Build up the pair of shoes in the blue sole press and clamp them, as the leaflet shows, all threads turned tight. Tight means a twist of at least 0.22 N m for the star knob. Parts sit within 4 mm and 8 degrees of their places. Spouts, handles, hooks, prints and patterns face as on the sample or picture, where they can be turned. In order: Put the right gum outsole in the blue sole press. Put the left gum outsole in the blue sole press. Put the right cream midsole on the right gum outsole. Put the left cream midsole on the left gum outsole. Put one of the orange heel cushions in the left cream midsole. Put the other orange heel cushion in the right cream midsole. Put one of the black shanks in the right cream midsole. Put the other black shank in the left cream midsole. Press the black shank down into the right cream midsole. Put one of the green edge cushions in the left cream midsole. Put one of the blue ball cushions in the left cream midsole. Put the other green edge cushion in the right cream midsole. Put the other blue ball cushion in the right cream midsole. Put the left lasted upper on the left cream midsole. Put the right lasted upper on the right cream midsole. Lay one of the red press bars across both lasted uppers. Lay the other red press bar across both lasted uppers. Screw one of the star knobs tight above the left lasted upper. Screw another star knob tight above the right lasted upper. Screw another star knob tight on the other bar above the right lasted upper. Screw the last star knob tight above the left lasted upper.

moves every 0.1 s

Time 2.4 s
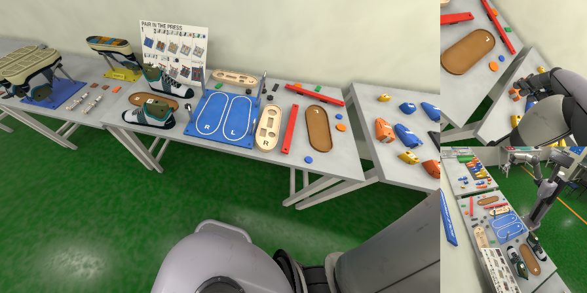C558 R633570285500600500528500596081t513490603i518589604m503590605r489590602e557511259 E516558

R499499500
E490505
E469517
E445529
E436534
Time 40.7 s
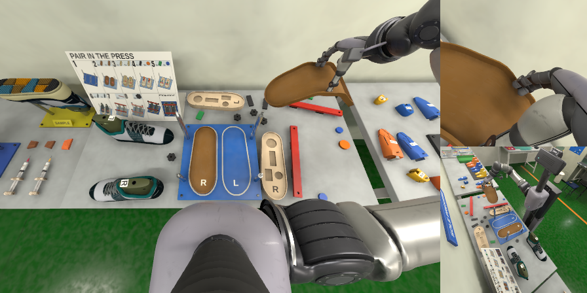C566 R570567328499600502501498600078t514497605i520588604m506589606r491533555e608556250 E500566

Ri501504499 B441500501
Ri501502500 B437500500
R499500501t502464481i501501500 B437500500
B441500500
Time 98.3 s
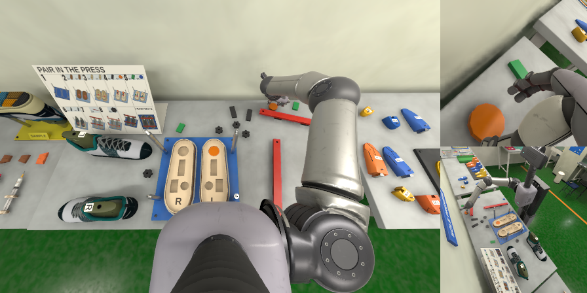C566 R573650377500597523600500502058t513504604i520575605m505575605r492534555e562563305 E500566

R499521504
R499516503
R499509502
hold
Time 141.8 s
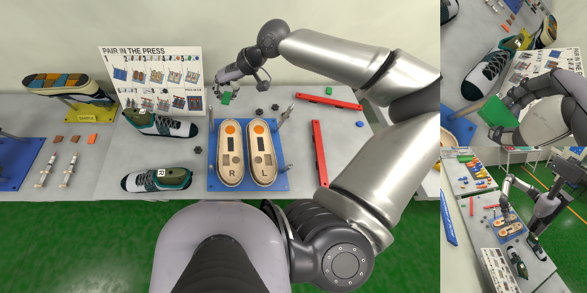C566 R506592336500600500402500519023t512518605i520554605m505553605r491536547e589546289 E500566

B468564499
B468562499
B470559499
B472556500
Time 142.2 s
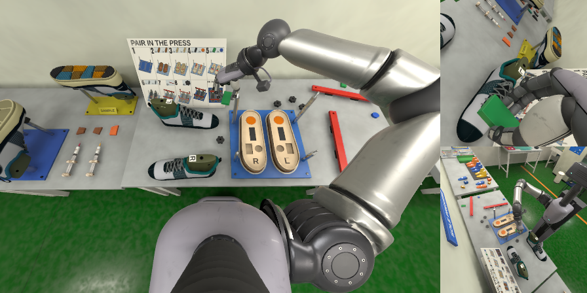C566 R506592336500600500402500519023t512518605i520554605m505553605r491536547e586546287 E500566

B475551500
B477545500
B480538499
B484530499
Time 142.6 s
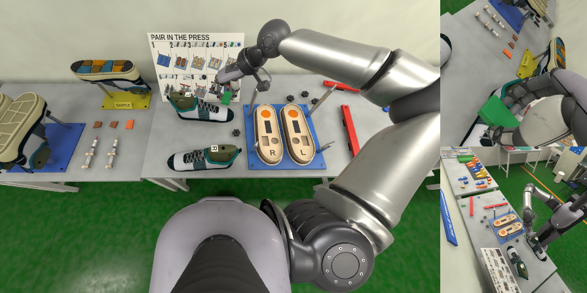C566 R506592336500600500402500519023t512518605i520554605m505553605r491536547e588546288 E500566

B489523500
B493515500
hold
hold
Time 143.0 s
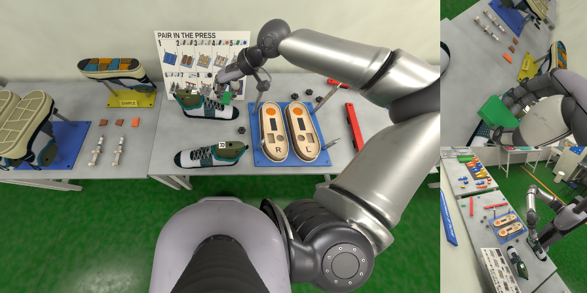C566 R506592336500600500402500519023t512518605i520554605m505553605r491536547e587546287 E500566

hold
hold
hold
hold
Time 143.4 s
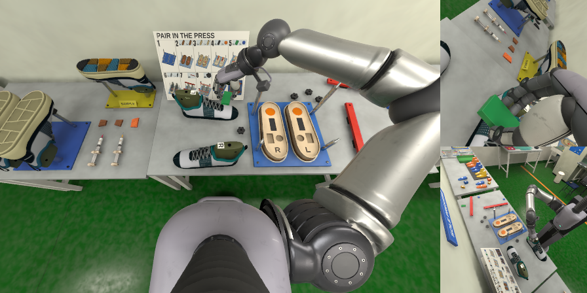C566 R506592336499600500402500519023t512518605i520554605m505553605r491536547e586546287 E500566

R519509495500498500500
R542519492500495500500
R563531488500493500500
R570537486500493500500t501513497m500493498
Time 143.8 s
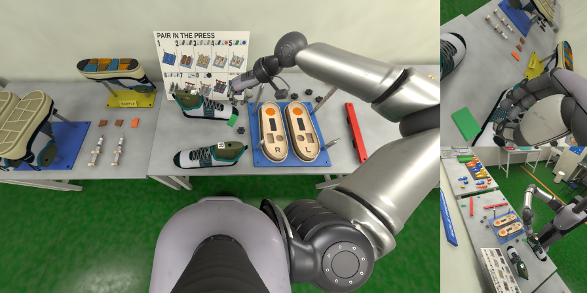C566 R520599333499600500401499513007t513528603i519549604m505547603r491536547e593551281 E500566

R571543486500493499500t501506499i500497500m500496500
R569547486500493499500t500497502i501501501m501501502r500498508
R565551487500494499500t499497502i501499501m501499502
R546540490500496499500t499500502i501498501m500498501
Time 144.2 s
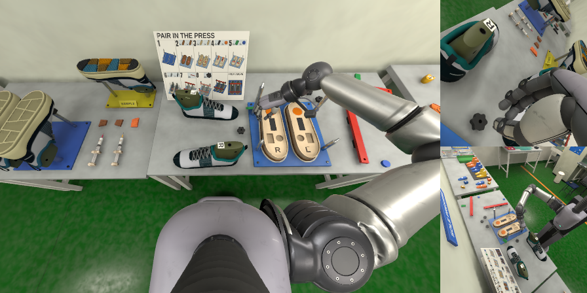C566 R544615329499600500400499506007t513528604i520548605m505546605r491534554e603560268 E500566

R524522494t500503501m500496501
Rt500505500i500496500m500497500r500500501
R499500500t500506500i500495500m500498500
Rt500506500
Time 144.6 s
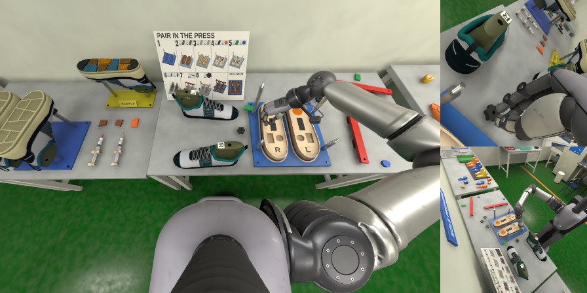C566 R547619328500600500400500505000t513533605i520544606m505542605r491534555e604562265 E500566

Rt500504500
R500497499t500501499i499500499
R499489499500499500500t500494500i500507501m500506501
R499477499500497500500t500485500i501516501m500513500
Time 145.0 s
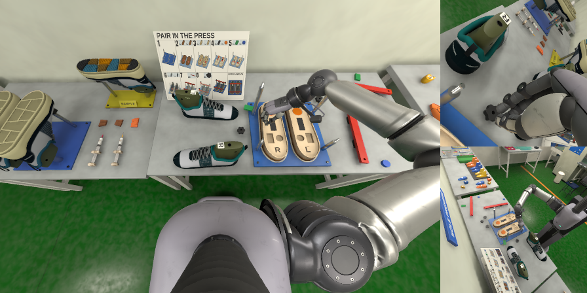C566 R547616328500600500400500504007t513529605i520549606m505548606r491534555e604562265 E500566

R497461501499493500500t500480500i500519501m500521500
R494449502497487500500t500483499i499515499m500518499
R490446503496479500500i499510499
R487451504495473499500
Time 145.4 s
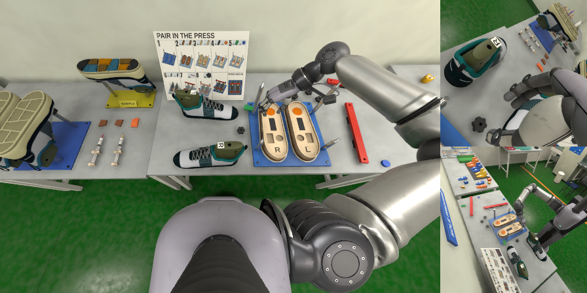C566 R545599329501600496402500483040t513513604i520565605m505565605r491534555e600555272 E500566

R485463505495469499500t500499500i500503500m500502500
R484475506494468498500
R484488505495470498500
R486496504496474497500e474497530
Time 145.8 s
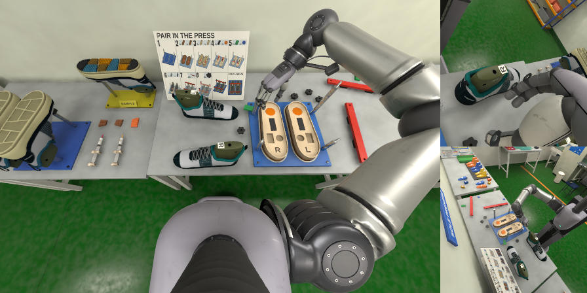C566 R540593330505599491414500449041t513513604i520566605m505566605r491534555e591551284 E500566

R491500502497483498500
hold
hold
R499499499
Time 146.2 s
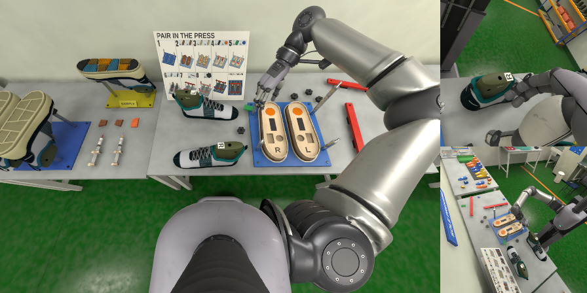C566 R540593331507599490418500443041t513513604i520566605m505566605r491534555e588552286 E500566

hold
B501500500
B509500500
B524499500
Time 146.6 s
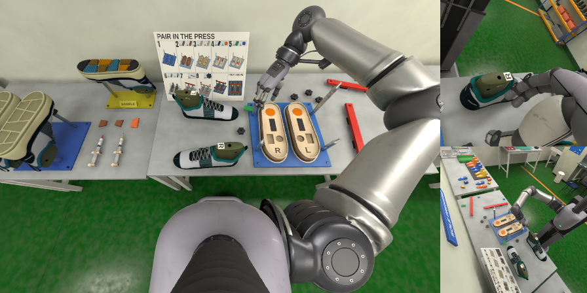C566 R539593331507599490418500443041t513513604i520566605m505566605r491534555e588552287 E500566

R499500502500500500500 B540499500
B552499501
B558499501
B560499501
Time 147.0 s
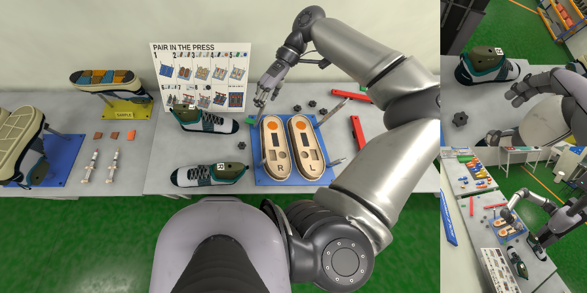C566 R539593331507599490418500443041t513513604i520566605m505566605r491534555e588551283 E500566

R499499498 B556499500
B547499500
B534499501
B518499501
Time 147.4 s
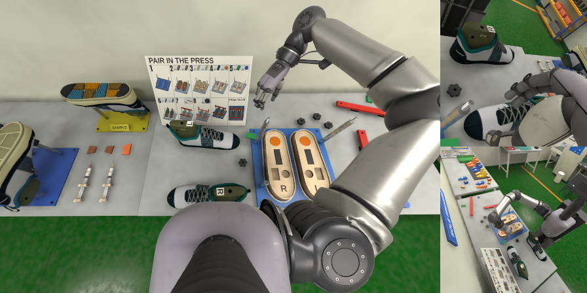C567 R539593330507599490418500443041t513513604i520566605m505566605r491534555e589551283 E500566

hold
hold
hold
hold
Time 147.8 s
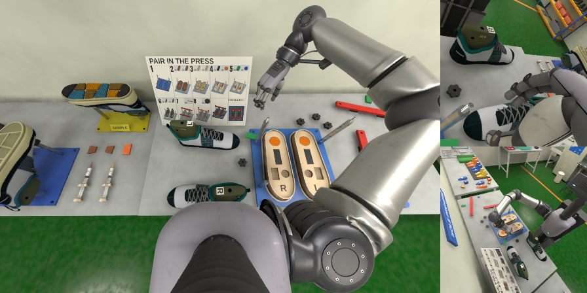C566 R539593331507599490418500443041t513513604i520566605m505566605r491534555e589551287 E500566

hold
hold
hold
R498501498500498500500
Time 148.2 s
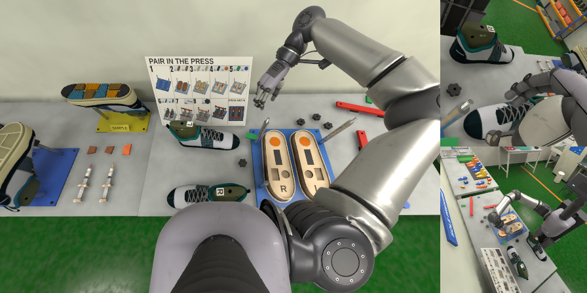C566 R539593331507599490418500443041t513513604i520566605m505566605r491534555e589551286 E500566

R496512500499490499500
R493527502497481497500
R489546504496472496500
R487561504496468495500
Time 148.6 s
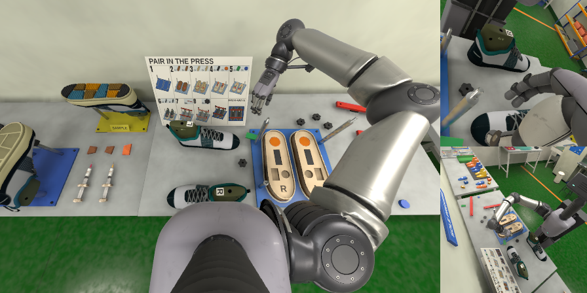C566 R538604332512599489433500426041t513513604i520566605m505566605r491534555e584553291 E500566

R487574503497466495500
R490580502498468495500e465534526
R494578500499474496500
R498570499499481497500
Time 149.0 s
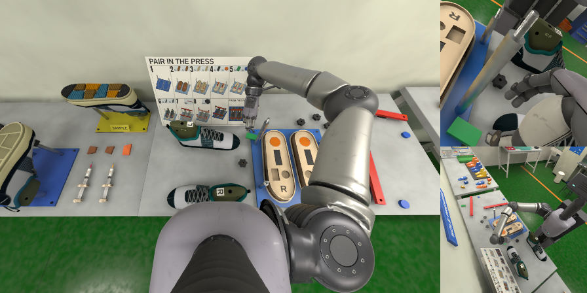C566 R535633332521597492465500406041t513513604i520566605m505566605r491534555e570567302 E500566

R500547498500488498500
hold
hold
hold
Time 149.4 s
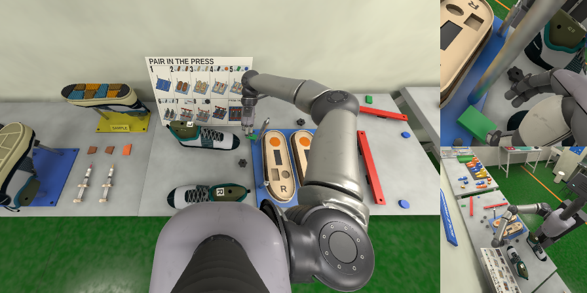C566 R535639332522597493470500404041t513513604i520566605m505566605r491534555e568569303 E500566

hold
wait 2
R502513499500502500500
R505526499500503500500
R507533498
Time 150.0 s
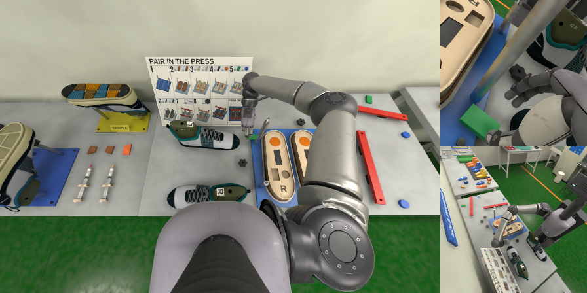C566 R536643332522597493468500405041t513513604i520566605m505566605r491534555e568571303 E500566

R506529498
R505521498e499515500
R503515498
R501508498
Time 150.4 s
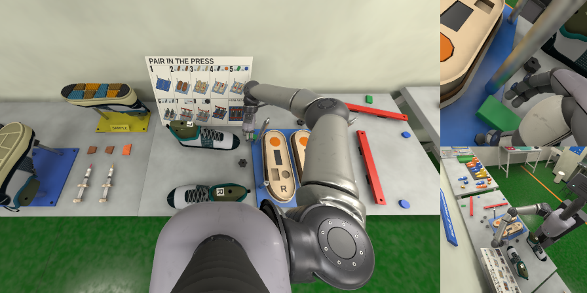C566 R538651332522597492468500405041t513513604i520566605m505566605r491534555e567576303 E500566

hold
hold
Rt500505500i500496500m500496500
Ri500495500m500495500
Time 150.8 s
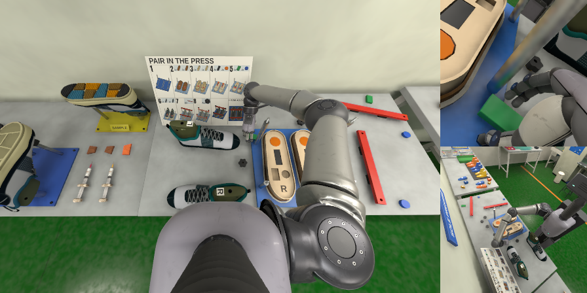C566 R538652332522597493468500405040t513513604i520565606m505565605r491534555e567576303 E500566

R500501499i500495500m500495500
Rt500505500i500494500m500495500
Ri500494500m500495500
Ri500494500m500495500
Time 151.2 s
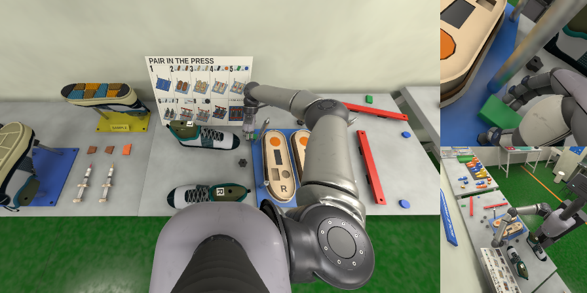C566 R538652332522597493468500405030t513516604i520558606m505559605r491534555e567576303 E500566

Rt500505500i500494500m500495500
Rt500499500i500499500m500495500
Rt500504499i500498499m500499499
Rt501509498i499496498m500498498r500500498
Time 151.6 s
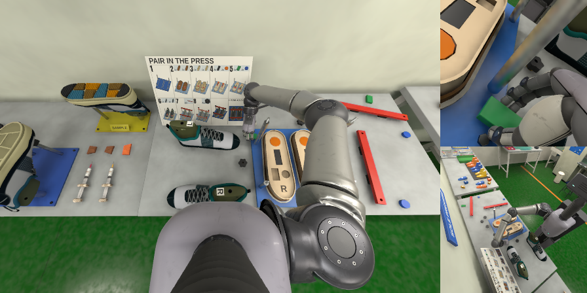C566 R539652332522597492468500405025t513518604i520555605m505556605r491534555e567576303 E500566

R499498500t501513497i499494498m500496498
R499492500500501499500r500500497
R499485500500503499500m500495499
R501480501500509500500r500500498
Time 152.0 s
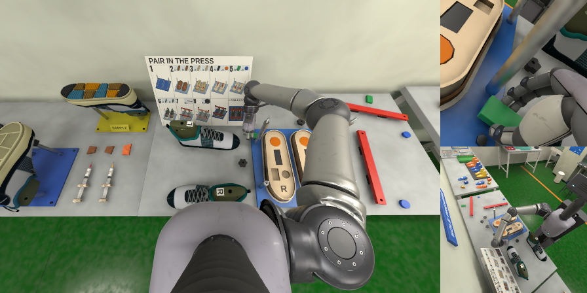C566 R539650332523597492466500406023t513520604i520555605m506556605r491534552e568575303 E500566

R504479504500517500500r500500498
R509479508500525500500
R513480512500531500500r500500498
R516483514500534500500
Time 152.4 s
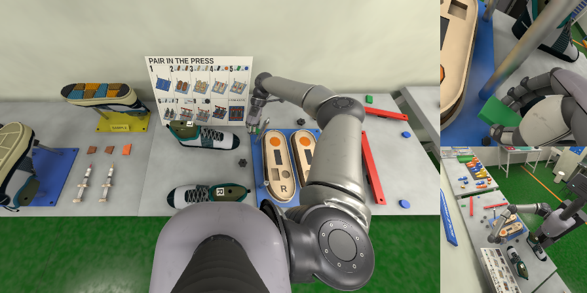C566 R542643335519597486440500420023t513520604i520555605m506556605r491534550e572572301 E500566

R518485515500535500500m499495498r500501498
R519487514500535500500
R520488514500535500500e522501485
R521490513500535500500r500501498e523501483
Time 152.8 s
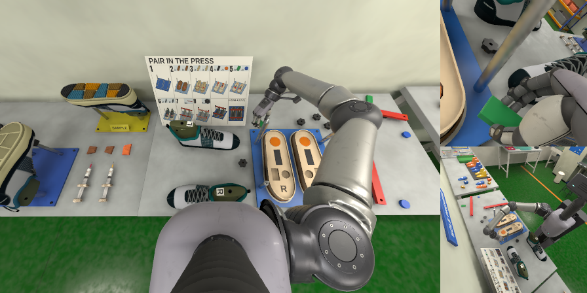C566 R548639339512597479413500451023t513520604i520555605m505555605r491535549e579571297 E500566

R522491512500535500500
R522492511501535500500
R522492510501535500500
R523493509501535500500
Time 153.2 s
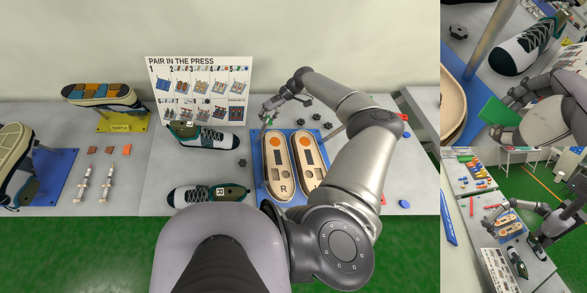C566 R556636343502597477400500491023t513520604i520555605m505555605r491536547e587571291 E500566

R523493509500535500500
R524494508500535500500
R523494507500534500500
R524496505501534500500
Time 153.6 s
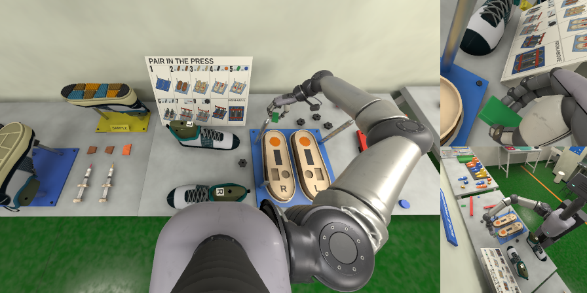C566 R565634347492597478407500537023t513520604i520555605m505555605r491536547e596568281 E500566

R524496504501535500500
R524496504501535500500
R524496503500535500500
R522497502500532500500
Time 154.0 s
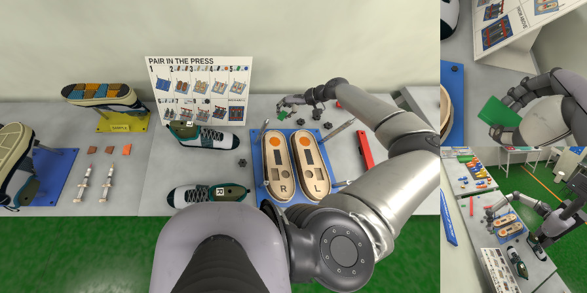C566 R572634348484597483426500568023t513520604i520555605m505555605r491536547e601567273 E500566

R519498501500529500500
R512498500500519500500
hold
hold
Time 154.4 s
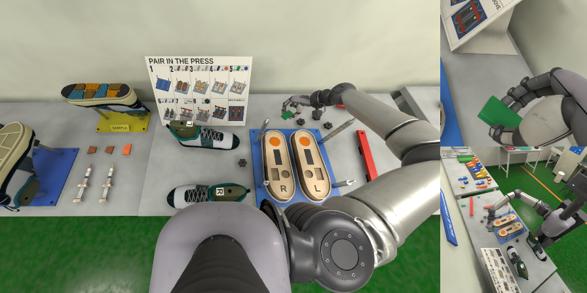C566 R576633348481597486442500582023t513520604i520555605m505555605r491536547e604566267 E500566

hold
hold
B496501500
B487503500
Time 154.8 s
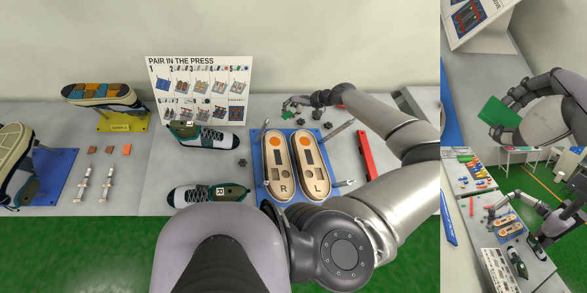C566 R576633348481597486442500582023t513520604i520555605m505555605r491536547e604566267 E500566

B473506501
B460509501
Rt500510498r500501500 B448511501
B441513500
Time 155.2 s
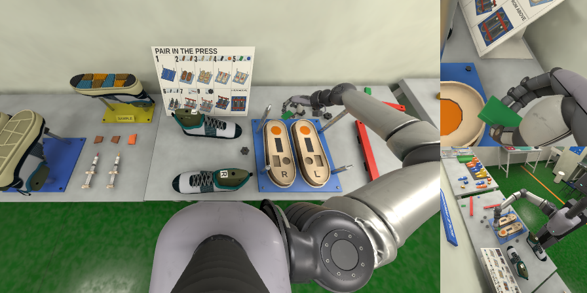C566 R576633348481597486442500582023t513520604i520555605m505555605r491536547e604566266 E500566

B437514501
B438514501
B443513501
B451512500
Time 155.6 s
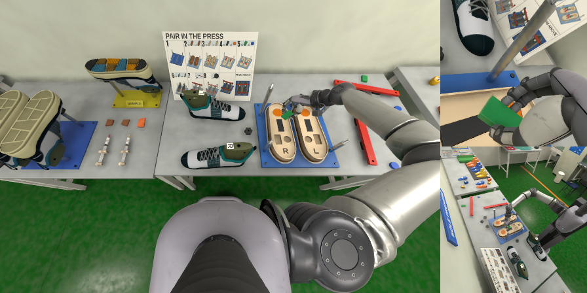C566 R576633349481597487442500582023t512519604i520555605m505555605r491536547e605566271 E500566

B461509500
B473506501
hold
hold
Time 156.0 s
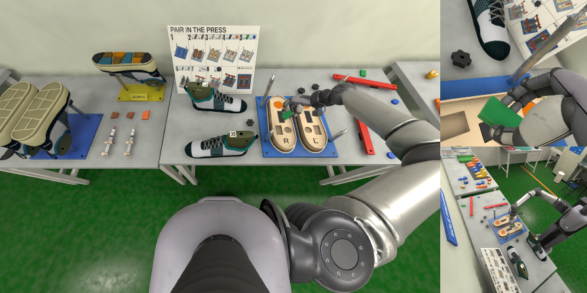C566 R577633349481597487442500582023t512519604i520555605m505555605r491536547e604566269 E500566

hold
hold
hold
hold
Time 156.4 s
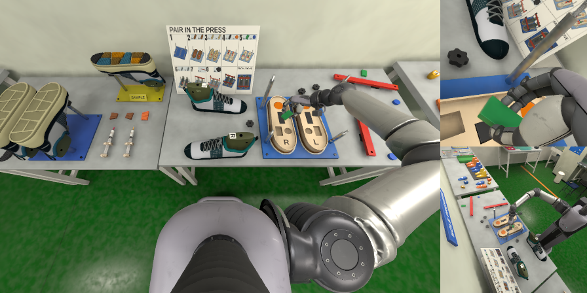C566 R576633348481597486442500582023t512519604i520555605m505555605r491536547e604566267 E500566

hold
hold
R502499499500509500500
R506499497500518500500
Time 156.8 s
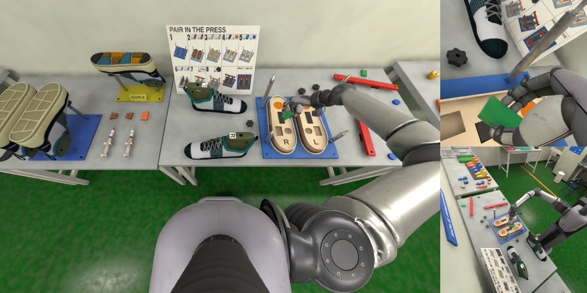C566 R577633348481597487446500584023t512519604i520555605m505555605r491536547e604566266 E500566

R512499494500527500500
R517499493500530500500
R519500492500532500500
R520500492500533500500
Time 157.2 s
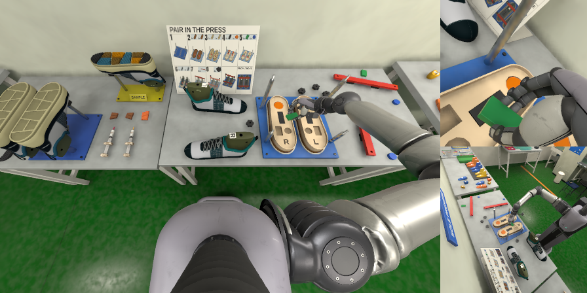C566 R583633346478597494479501598023t512519604i520555605m505555605r491536547e607566258 E500566

R521500492500534500500
R521500492500534500500
R522500492500534500500
R522501492500534500500
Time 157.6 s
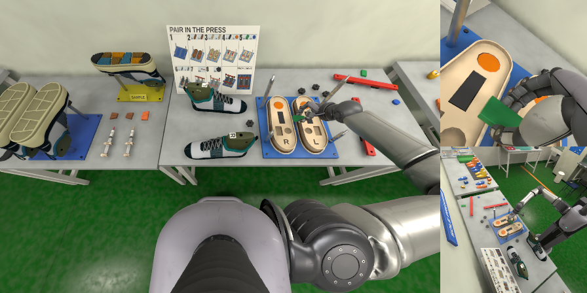C566 R591634343477597505523501597023t512519604i520555605m505555605r491536547e609568248 E500566

R523501492501534500500
R523501492501534500500
R524501492501534500500
R523501492500534500500
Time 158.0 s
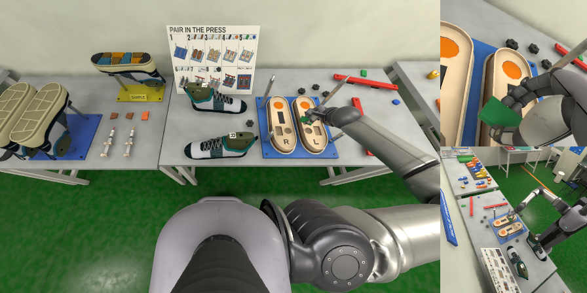C566 R598634341480597513555500583023t512519604i520555605m505555605r491536547e609570245 E500566

R523502492500534500500
R522503492500534500500
R522503492500534500500
R521504492500534499500
